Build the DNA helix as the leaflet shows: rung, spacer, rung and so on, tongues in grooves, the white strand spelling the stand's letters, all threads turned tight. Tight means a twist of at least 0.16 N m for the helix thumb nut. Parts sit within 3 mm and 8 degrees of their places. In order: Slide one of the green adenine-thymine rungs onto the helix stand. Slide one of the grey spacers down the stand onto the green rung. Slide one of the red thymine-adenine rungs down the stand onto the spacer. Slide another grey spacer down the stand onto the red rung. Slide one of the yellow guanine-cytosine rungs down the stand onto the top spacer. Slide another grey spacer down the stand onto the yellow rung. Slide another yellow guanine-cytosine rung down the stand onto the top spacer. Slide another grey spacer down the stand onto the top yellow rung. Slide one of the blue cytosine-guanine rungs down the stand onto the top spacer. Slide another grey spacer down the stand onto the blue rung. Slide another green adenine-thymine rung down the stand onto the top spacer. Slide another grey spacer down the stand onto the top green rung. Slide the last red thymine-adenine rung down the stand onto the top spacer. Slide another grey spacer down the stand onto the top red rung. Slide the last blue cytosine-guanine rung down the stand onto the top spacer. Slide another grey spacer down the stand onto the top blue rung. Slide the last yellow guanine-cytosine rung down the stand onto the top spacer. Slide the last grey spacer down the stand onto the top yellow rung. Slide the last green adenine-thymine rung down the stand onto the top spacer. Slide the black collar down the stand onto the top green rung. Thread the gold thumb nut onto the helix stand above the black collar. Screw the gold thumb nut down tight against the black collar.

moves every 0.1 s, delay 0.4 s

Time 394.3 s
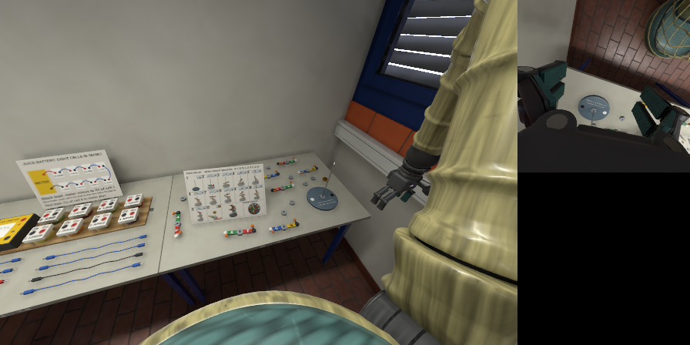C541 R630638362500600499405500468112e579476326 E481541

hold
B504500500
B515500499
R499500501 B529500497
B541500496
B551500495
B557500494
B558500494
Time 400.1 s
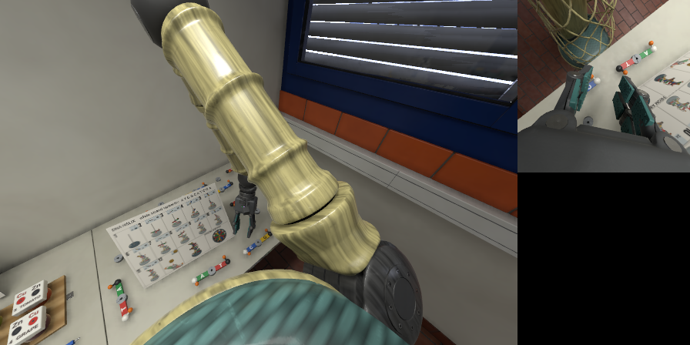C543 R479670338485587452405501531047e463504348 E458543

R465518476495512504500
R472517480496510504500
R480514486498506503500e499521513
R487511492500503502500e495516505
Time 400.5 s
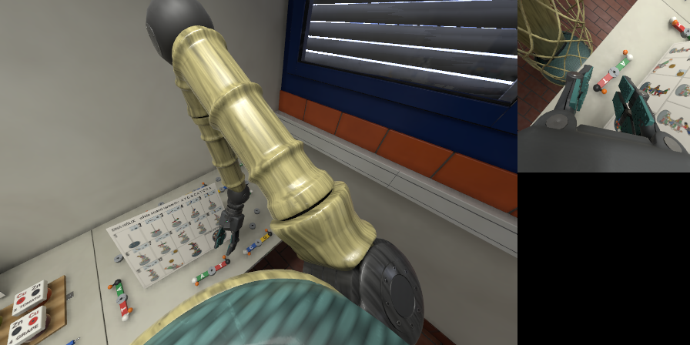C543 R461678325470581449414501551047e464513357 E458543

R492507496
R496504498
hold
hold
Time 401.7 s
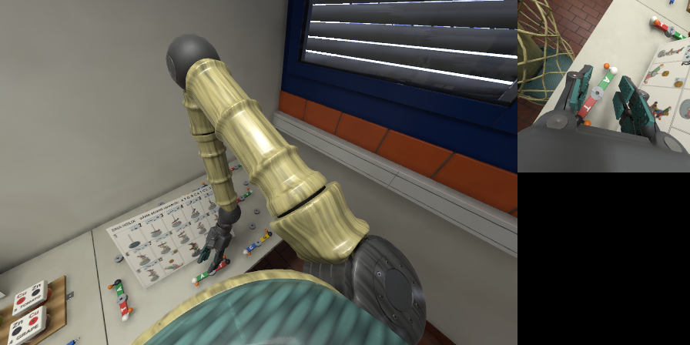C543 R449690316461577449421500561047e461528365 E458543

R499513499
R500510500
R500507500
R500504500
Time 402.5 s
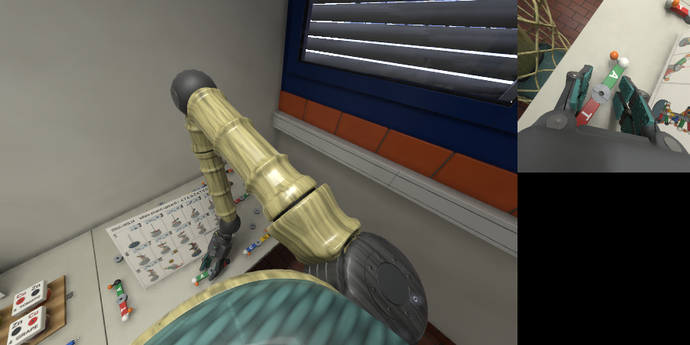C543 R448703315461577449421500561047e458541367 E458543

R499500500500500500460
R500500499500500500460
R500500499500500500490
R500499500500500500490
R500499500500500500490
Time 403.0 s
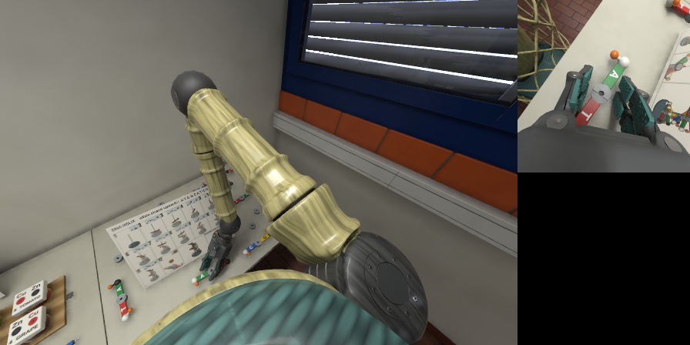C543 R448703315461577449421500561044e458542367 E458543

R500500500
hold
hold
hold
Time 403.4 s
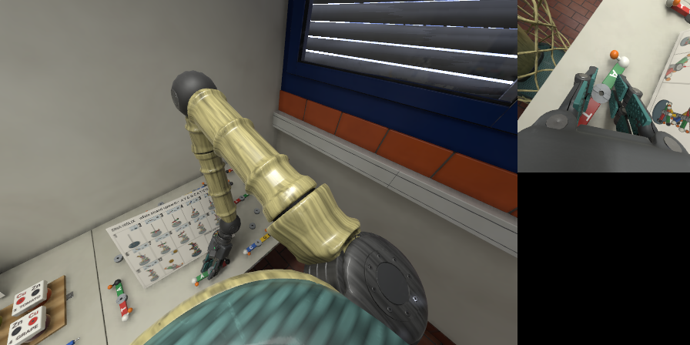C543 R448703315461577449421500561032e458541367 E458543

hold
R500494499
R500487500
R500476500e504474493
R502466501e508464490
R506458506e516454490
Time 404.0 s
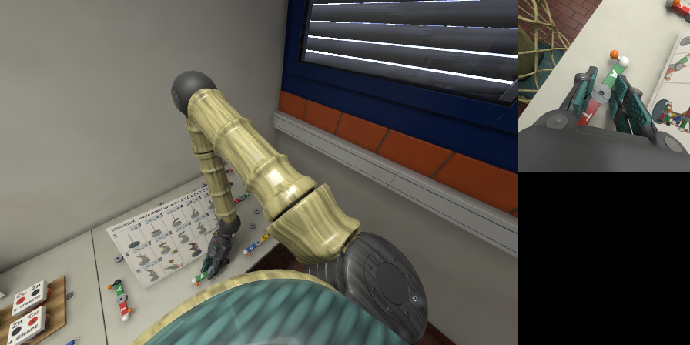C543 R448703315461577449421500561032e458541367 E458543

R511453511e522450489
R517453518e525450488
R520457522e525454486
R522460524e524458485
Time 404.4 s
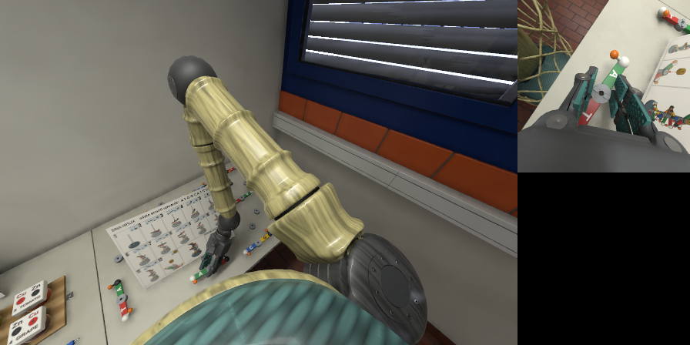C543 R449692315461577450421500561032e462526364 E458543

R524462526e521462483
R526464529e519466483
R527467530e517470483
R528468531e516474484
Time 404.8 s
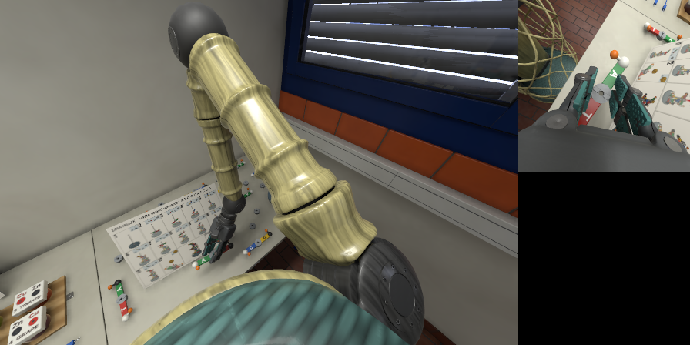C543 R456672323460577450421500562032e473505358 E458543

R529469532e515477486
R529471533500498499500e514481488
R530472534e512485490
R531474534500498500500e511488492
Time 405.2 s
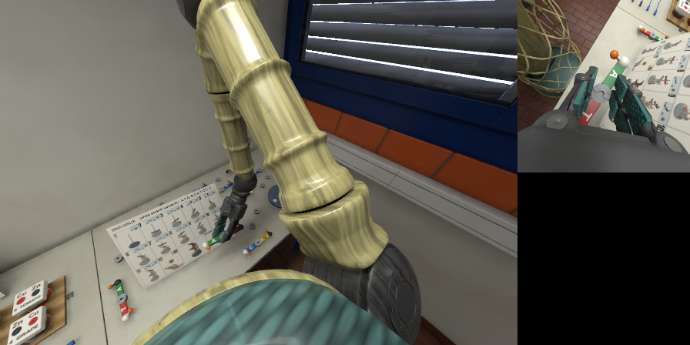C543 R468656336460577450421500562032e482491351 E458543

R531475535500497500500
R531476535500496499500
R532477535499497499500e511495501
R533478536499497500500e512498505
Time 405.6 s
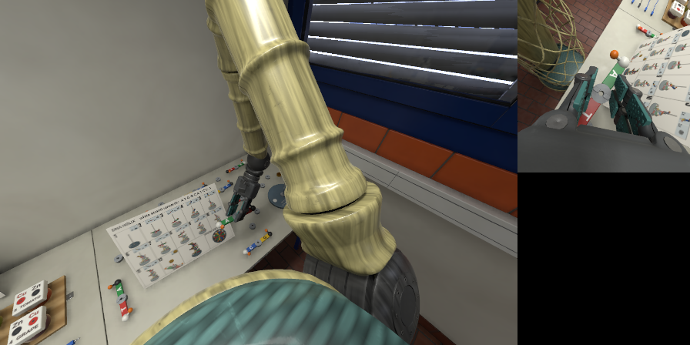C543 R479645348461577449420500561032e487485347 E458543

R533480537500497500500e513499507
R533481537500497499500e514501509
R533482537500497499500e515503511
R534484538500496500500e516505513
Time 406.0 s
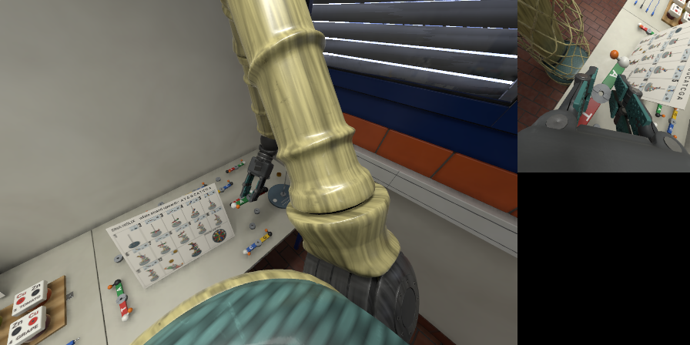C543 R495633365463576447418500557032e494481346 E458543

R534486538500496500500e517507515
R535488539500497500500e517509517
R535489539500497500500
R535493538500497500500
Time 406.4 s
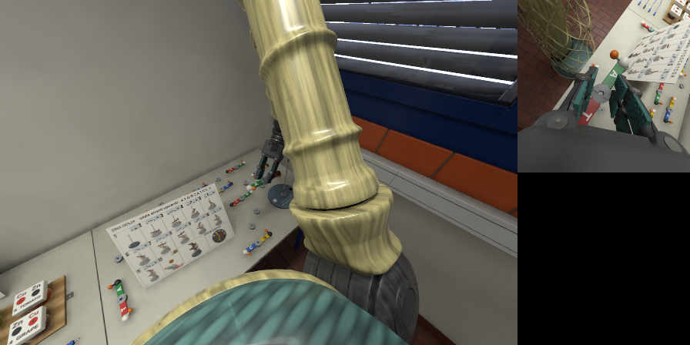C543 R509625381466577446416500554032e502481350 E458543

R534497538500497499500
R530502532e515517522
R523507526501498500500e512517519
R515510516501499500500
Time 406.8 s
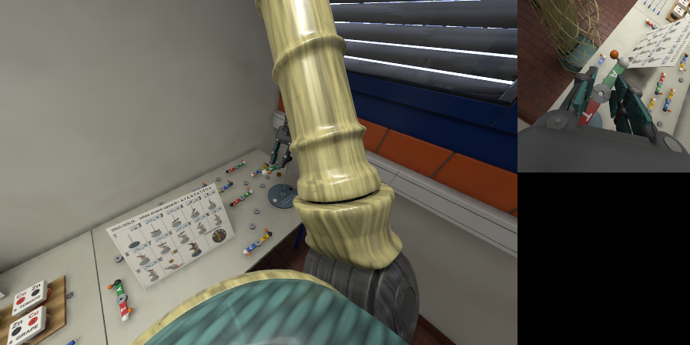C543 R524619398468576444413500549032e511486358 E458543

R508510508
R503508504
R501505501
R500502500
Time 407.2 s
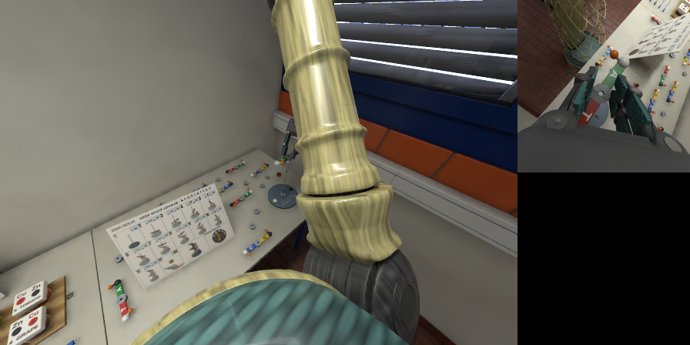C543 R536621411470576443411500546032e516492366 E458543

R500501499
R500501499
R499501499
R499501500
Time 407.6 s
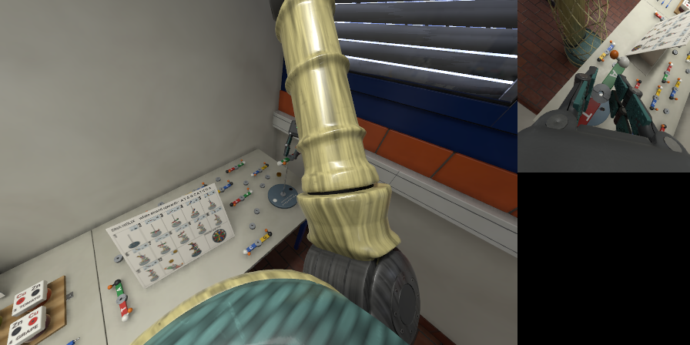C543 R538624412470577443412500547032e518494368 E458543

hold
R500500499
R500500499
hold
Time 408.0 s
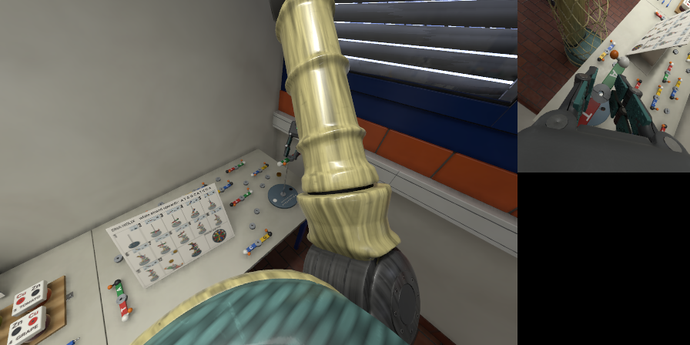C543 R538625413470577443412500547032e517495369 E458543

R499500499
hold
hold
hold
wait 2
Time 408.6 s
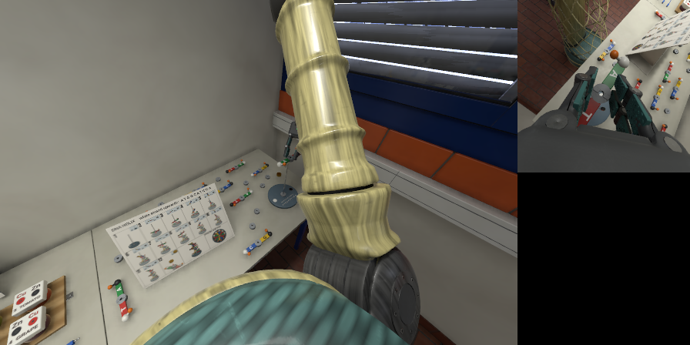C543 R538625412470577443412500547032e517495369 E458543

R499499499
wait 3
R500502509
R500505518
R500505518
R499504512
R499501505
R499499501
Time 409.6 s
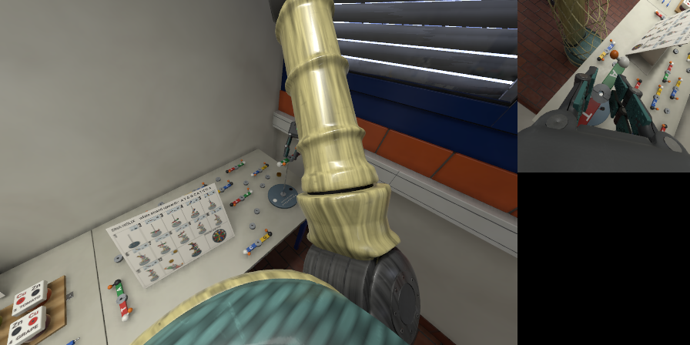C543 R538626415470577443412500547032e518498371 E458543

R500499500
R500500500
hold
hold
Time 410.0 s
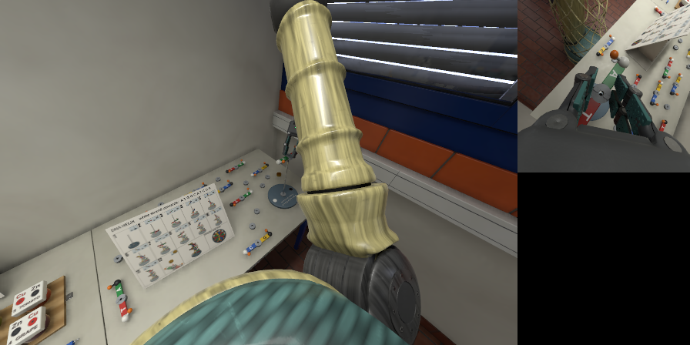C543 R538627420470577443412500547032e519500373 E458543

hold
hold
hold
R499500500
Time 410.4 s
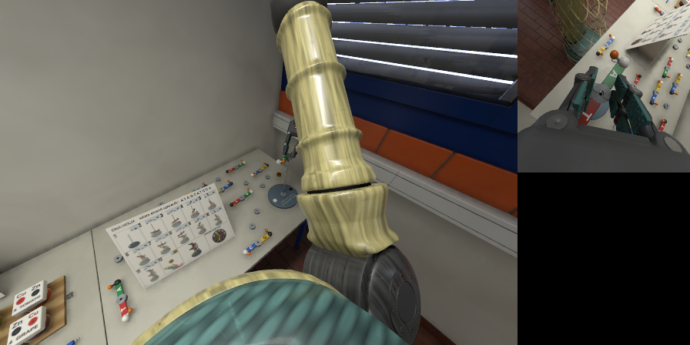C543 R538628420470577443412500547032e519500373 E458543

R498502499
R498503498
R499504499
R499504499
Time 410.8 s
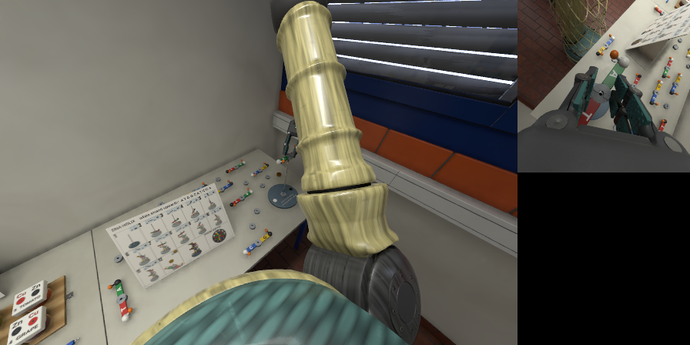C543 R538628420470577443412500547032e519500373 E458543

R500505499
R500505499
R499505500
hold
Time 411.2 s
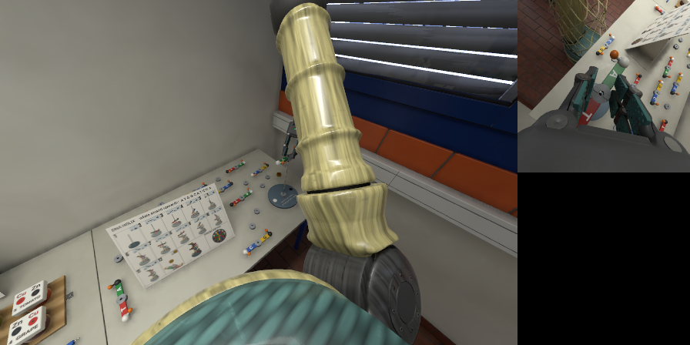C543 R537630420470577443412500547032e519501374 E458543

hold
R500499499
hold
hold
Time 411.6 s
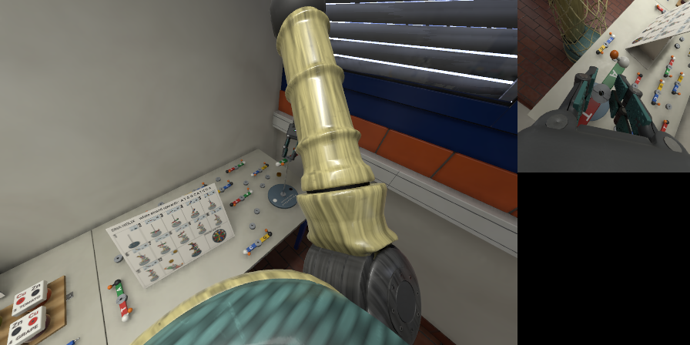C543 R537632420470577443412500547032e519502374 E458543

R500503499
R500507499
R500510499e498507505
R500509500e497507505
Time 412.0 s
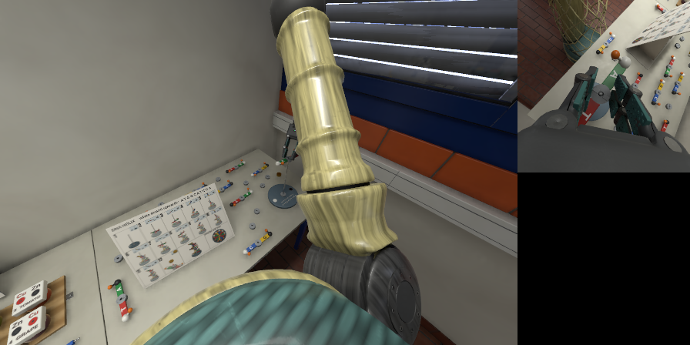C543 R537632420470577443412500547031e519502374 E458543

R499508500
R500509499
R500512499
R500516500
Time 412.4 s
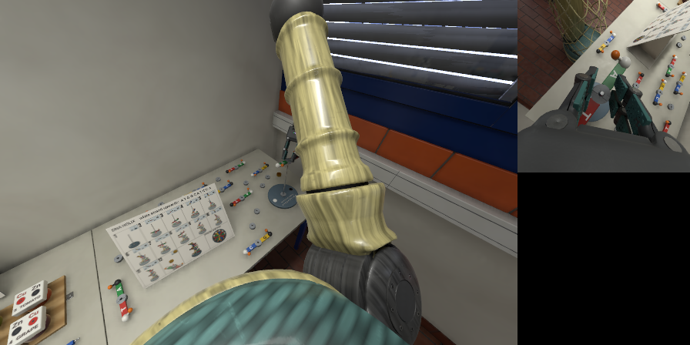C543 R538635420470577443412500547031e519504376 E458543

R500522500
R500528500
R500532500
R500534500e501524513
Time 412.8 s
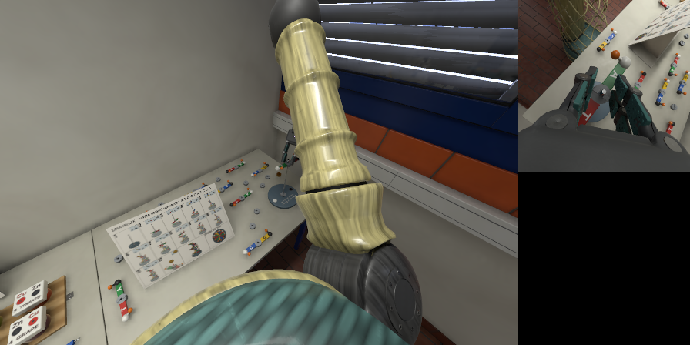C543 R537641420470577443412500547031e519508379 E458543

R499535500e500525513
R499535500e502525513
R500535500e503526513
R500535500e503526512
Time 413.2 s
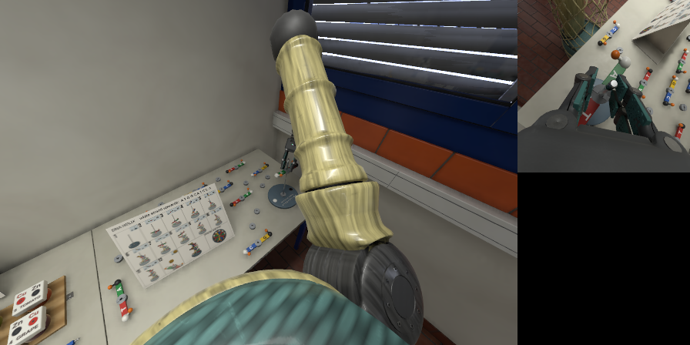C543 R537655420470576443412500547031e520517384 E458543

R499535500501501500500e503527511
R500535500e502527510
R500536500
R499534500
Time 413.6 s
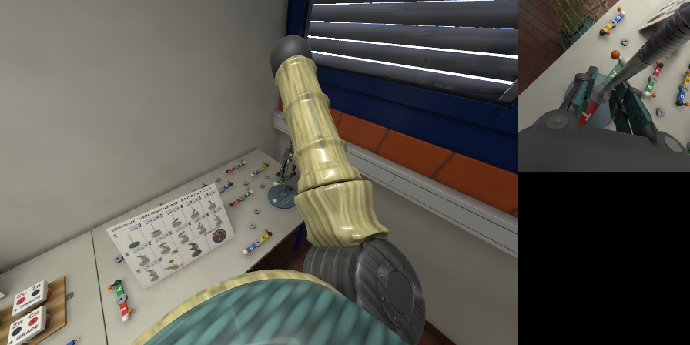C543 R537669420470576443412500547031e520526389 E458543

R499530500
R500524500
R500517500
R499511500
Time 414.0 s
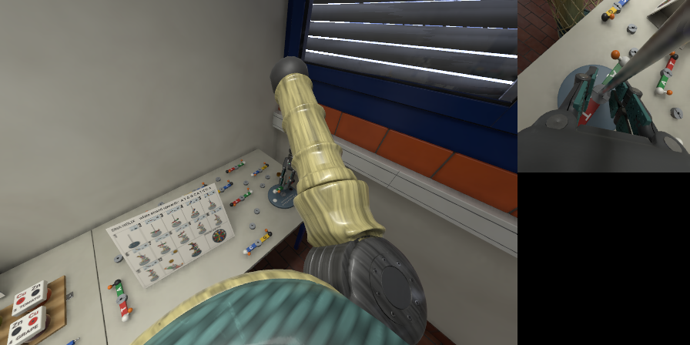C543 R537686420470576443412501547031e522542394 E458543

R499507500
R499504500
R500503500
hold
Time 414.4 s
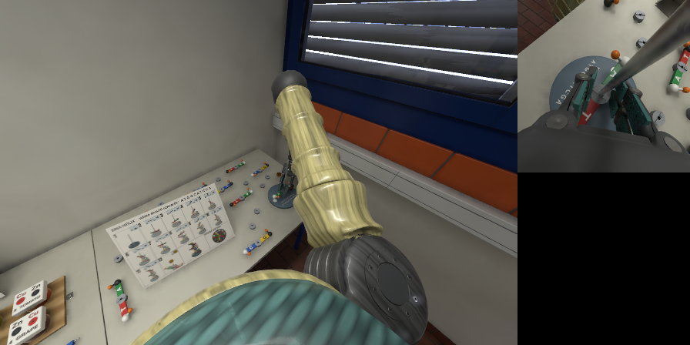C543 R537695420470577443412500547031e523548396 E458543

R500500500
hold
hold
R499500500
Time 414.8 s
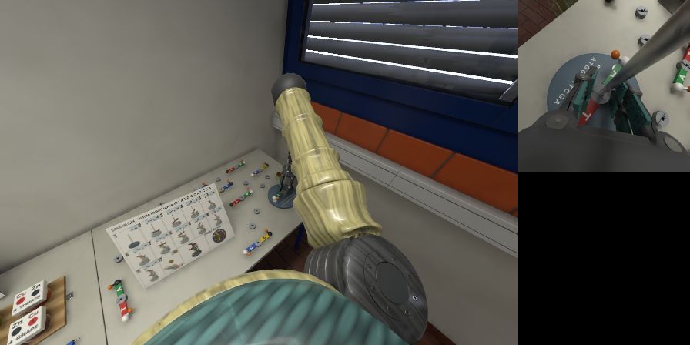C543 R538697420470577443412500547031e523550396 E458543

R499503500
R499505500
R500505500
R499499500
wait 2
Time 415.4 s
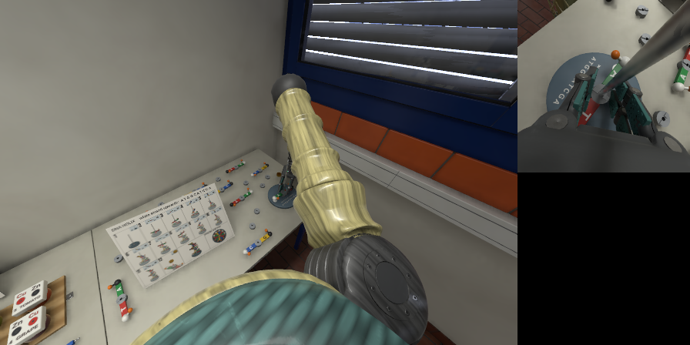C543 R537697420470577443412500547031e523550397 E458543

hold
R499499500
hold
hold
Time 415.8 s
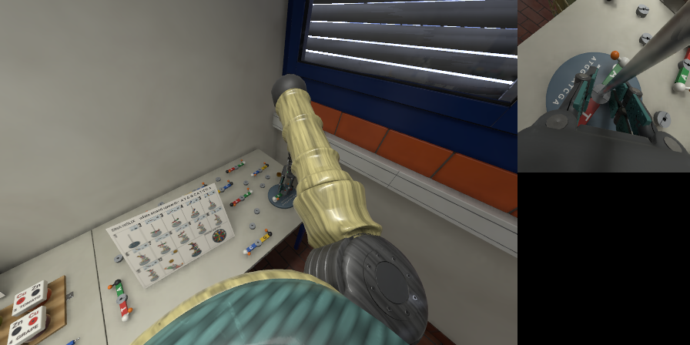C543 R537698419470577443412501547031e523550396 E458543

R499500500
R499501500
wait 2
R500500500500500500500
hold
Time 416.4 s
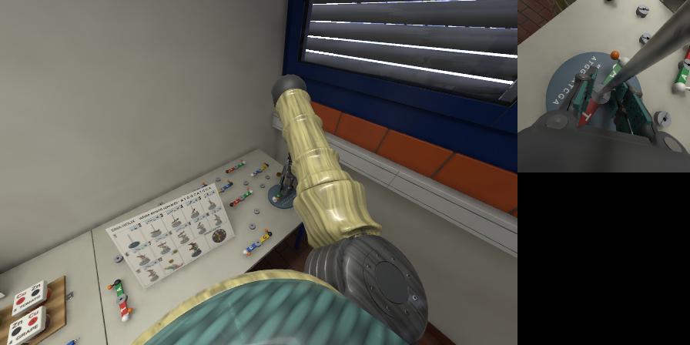C543 R537698420470577443412501547031e523551397 E458543

hold
hold
R499500500500500500515
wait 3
R501498500
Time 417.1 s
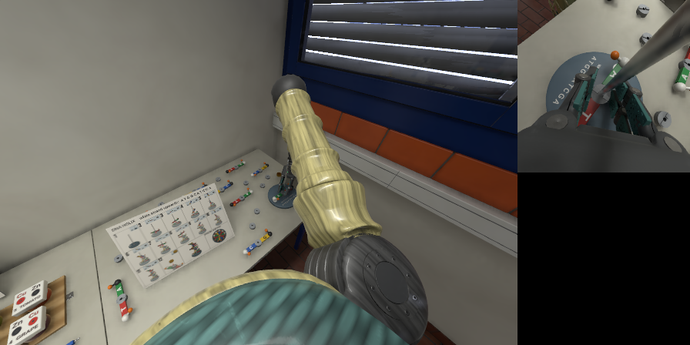C543 R538698420470577443412501547031e523551397 E458543

R504493506
R507486514500500501500
R511479522
R511474528500499500500
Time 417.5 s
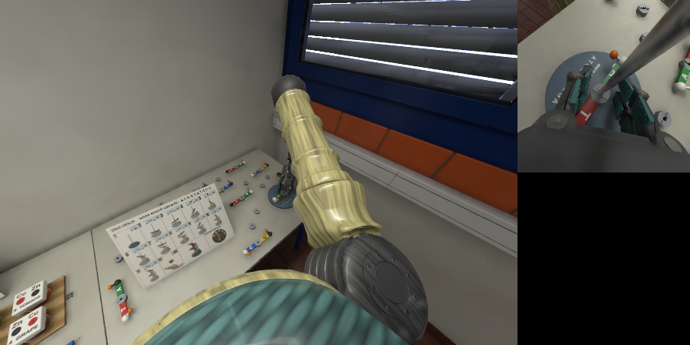C543 R537698420470577443412501547046e523551397 E458543

R500473531500493500500
R484477531500487500500
R464488526500483500500e467511498
R451498518500481500500e457517497
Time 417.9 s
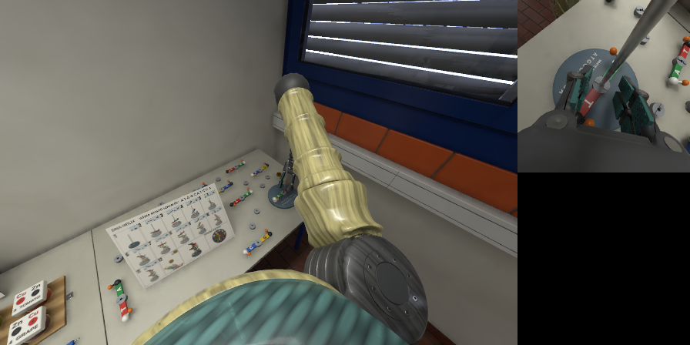C543 R541691427470576443412500547046e527549396 E458543

R445505512500480499500
R448509509500481499500
R454513506500484500500
R464515503500487501500
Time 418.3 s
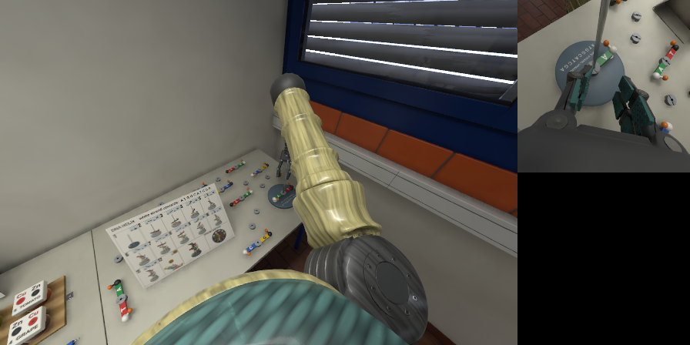C543 R532684440481576438404500528046e514553396 E458543

R477515501501491501500
R487513498501494500500
R494509497
R498504498
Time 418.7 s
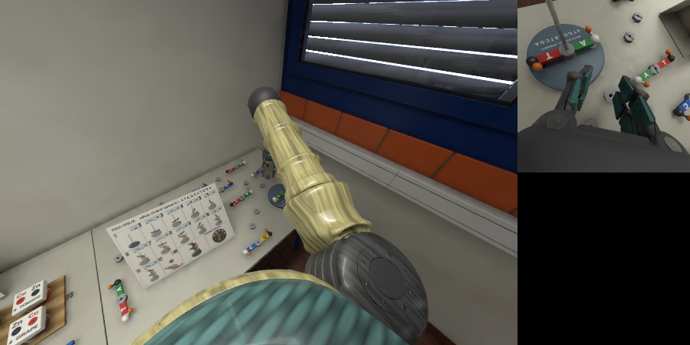C543 R511688444499576435400501502046e500562394 E458543

hold
hold
hold
hold
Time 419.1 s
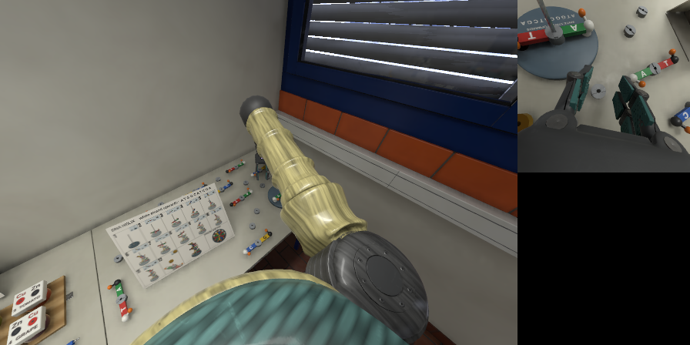C543 R506693444504577436400501494046e497566394 E458543

hold
hold
hold
hold
R502507495
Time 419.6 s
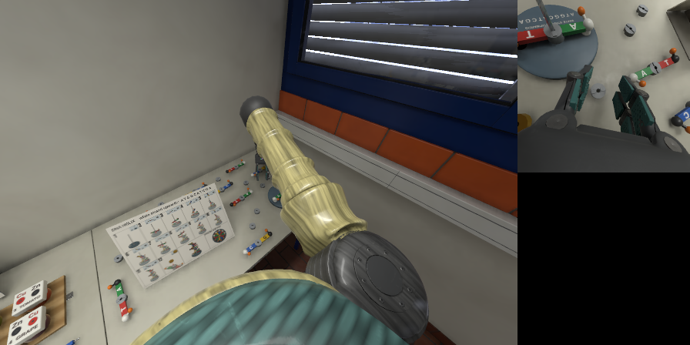C543 R506693444504577436400500495046e497566394 E458543

R503514491500501500500
R502518492
R501517496
R500514498
R499509499
R499506499
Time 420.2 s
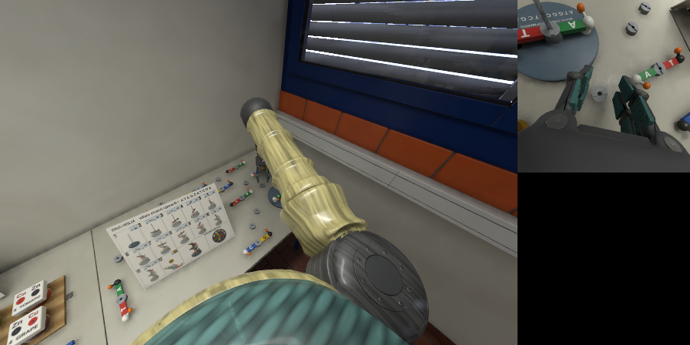C543 R507698442503577436400500495046e497568394 E458543

R500503499
hold
hold
hold
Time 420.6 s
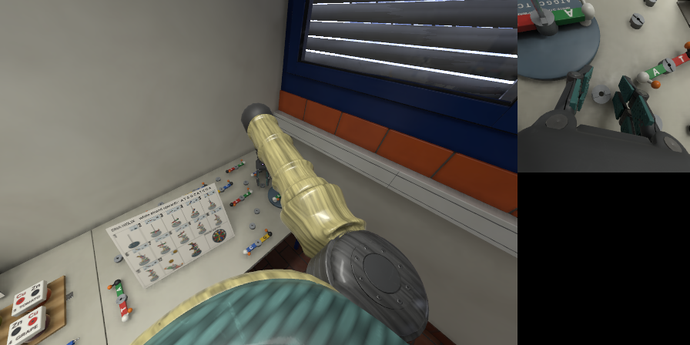C543 R507703441503576436400500495046e498572394 E458543

R499499499500500500460
R499500499500500500460
R500500500500500500460
R500500500500500500490
R500500499500500500490
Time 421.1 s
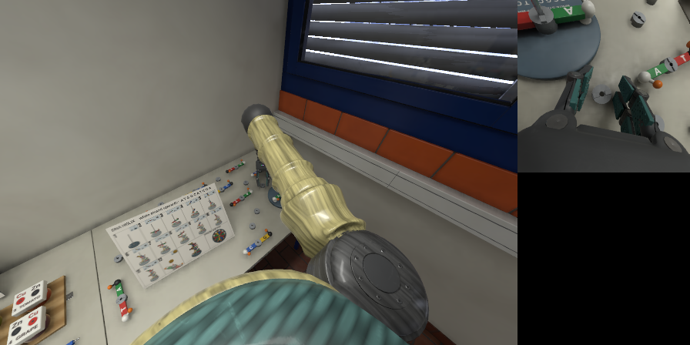C543 R507704441503577436400500495044e498573394 E458543

R500500499500500500490
hold
hold
hold
hold
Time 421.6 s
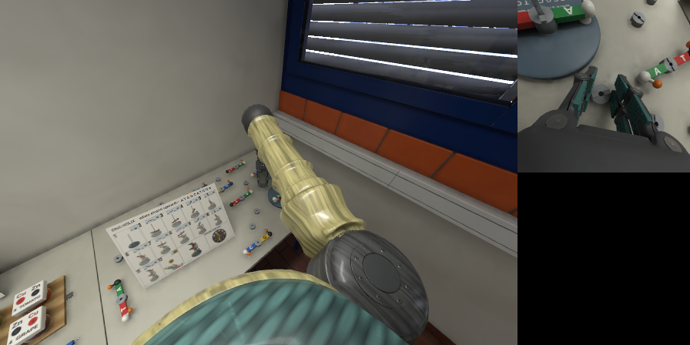C543 R507704441503576436400500495033e498573394 E458543

R500494499
R500487499
R499476500500499500500e495479496
R500467499500497500500e493471494
R502457498500493500500e491463492
R505451496500489499500
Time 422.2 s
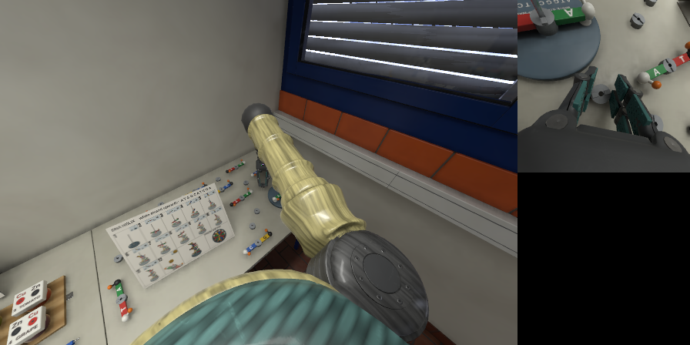C543 R507702441503576436400500496033e498572394 E458543

R506449495500487499500
R509449494499487499500
R511450493499487499500
R513451492499487500500
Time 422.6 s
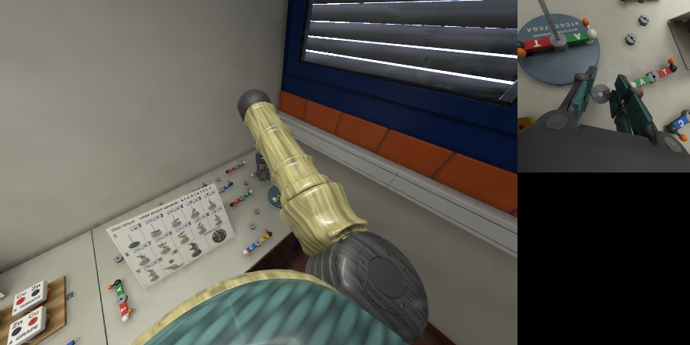C543 R508684440509577437401500486033e494555391 E458543

R515451490499486500500e492458481
R516451489500486499500
R517452488500487499500
R518454487499487499500
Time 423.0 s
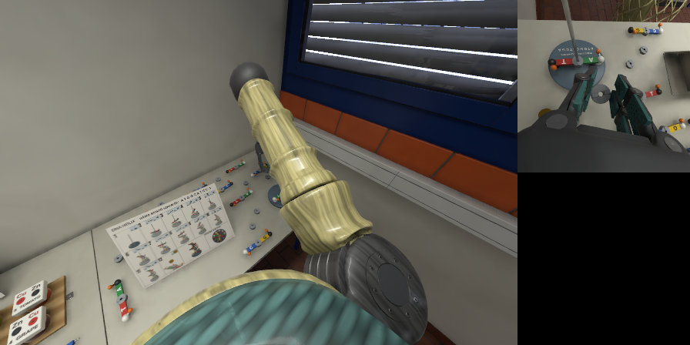C543 R513663438520577440405500468033e492535385 E458543

R521455486499487499500
R523456485500486499500
R526459483500486499500
R527464481500487499500
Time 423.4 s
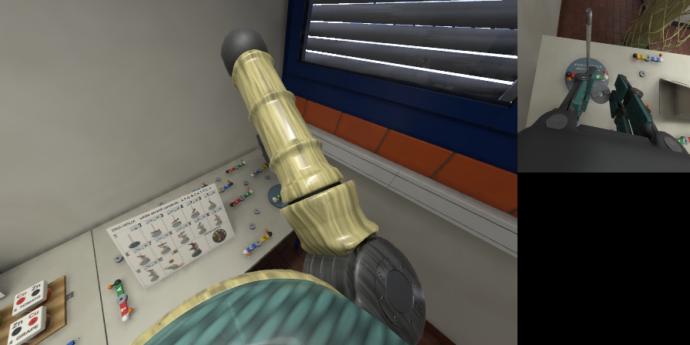C543 R520643433532577445414500450033e490517376 E458543

R527477481499489499500
R524492484499491499500e500486487
R516505491499494499500e497497495
R506510496500497499500
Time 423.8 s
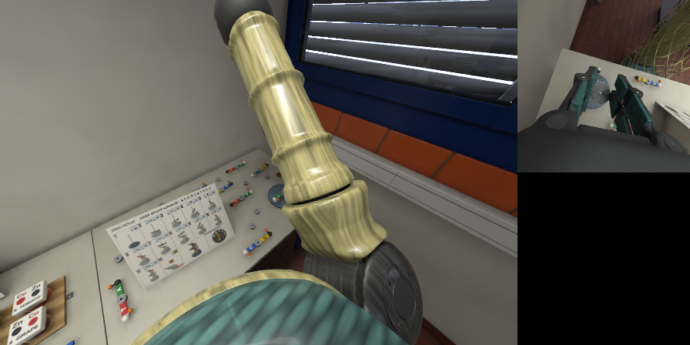C543 R531625426542577453425500434033e492500365 E458543

R502510498
R500506499500499500500
R500502499
R500501500
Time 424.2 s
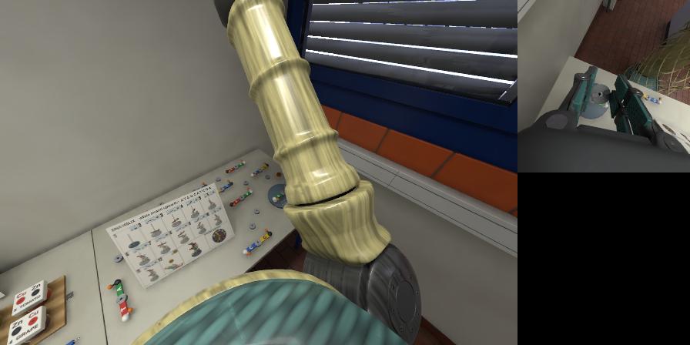C543 R538625421547577456431500427033e492496361 E458543

hold
hold
hold
hold
